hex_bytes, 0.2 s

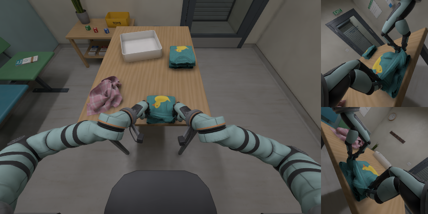R 61 452 248, -17 96 24, -39 -28 87, 0, tips 15 26 104, 18 39 104, 3 36 104. L -57 451 255, 17 96 23, -40 29 -87, 0, tips 14 -29 104, 18 -40 105, 4 -37 104. Base. Head 0 48. Camera 1318, 0 84 54, 100 0 0

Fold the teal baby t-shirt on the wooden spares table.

8217E282482D81380DFFF80080080080080080080080080081781F81E7D3819805FFB800800800800800800800800800800800800800800
